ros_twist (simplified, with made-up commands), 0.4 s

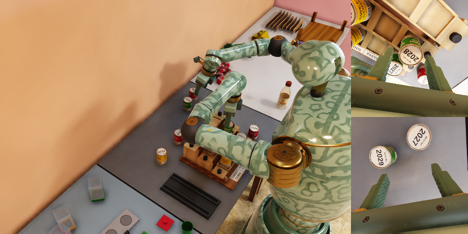R 654 -219 115, 24 0 -97, 0 -100 0, 73. L 417 -57 169, 0 -1 -100, 38 -92 1, 55. Base. Camera 38 891 1142, 41 -59 -70, -81 -58 2

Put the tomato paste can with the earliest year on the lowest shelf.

right_twist: {linear: {x: 0.124, y: -0.060, z: -0.035}, angular: {x: 0.00, y: -0.11, z: 0.00}}
right_gripper: {position: 0.073}
left_twist: {linear: {x: 0.108, y: 0.148, z: 0.018}, angular: {x: 0.01, y: 0.00, z: 0.00}}
left_gripper: {position: 0.055}
cmd_vel: {linear: {x: 0.000, y: 0.000}, angular: {z: 0.000}}
